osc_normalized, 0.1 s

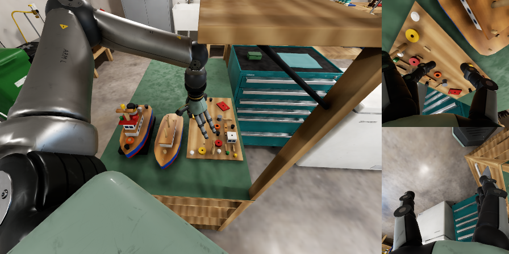R 379 -396 1134, 0 1 -100, 0 100 1, 126, tips 0 -75 145, 23 74 147, 0 74 147, -23 74 147. L 532 282 974, 9 2 -100, 36 93 5, 50, tips 0 41 145, 23 -103 129, 0 -27 147, -23 -101 131. Base. Head 33 48. Camera 120 42 1466, 56 36 -75, 54 -84 0

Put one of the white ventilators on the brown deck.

[0.000, 0.000, 0.000, 0.000, 0.000, 0.000, -1.00, 0.000, 0.000, 0.000, 0.000, 0.000, 0.000, 0.000, 0.000, 0.000, 0.000, 0.000, 0.000, -0.047, -0.034, -0.027, -0.023, -0.017, -0.099, 0.39, 0.000, -0.021, 0.000, 0.000, 0.000, 0.000, 0.000, 0.000, 0.000, 0.000, 0.000, 0.000, 0.000, 0.000, 0.000, 0.000, 0.000]
